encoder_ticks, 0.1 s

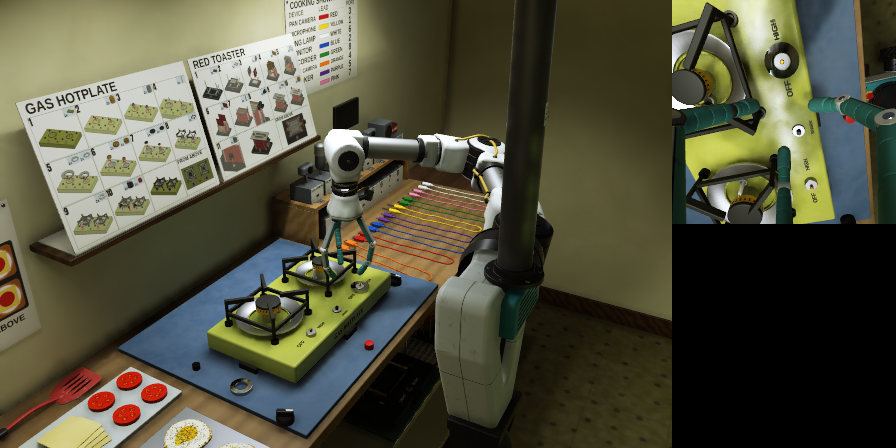R joints 100 65 -86 109 -85 98 88, 455 -275 156, 1 -1 -100, -73 69 -1, 60, tips 0 -36 199, 31 18 200, -32 19 199. Torso joints 341. Base. Camera -215 832 914, 48 -76 -44, -85 -53 -1
3181,2788,1064,3288,1082,3167,3046,60,0,-36,199,31,18,200,-32,19,199,341,0,0,2048

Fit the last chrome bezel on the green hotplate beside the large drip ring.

3184,2676,1062,3273,1092,3159,3087,61,0,-36,199,32,18,200,-32,19,199,342,0,0,2048
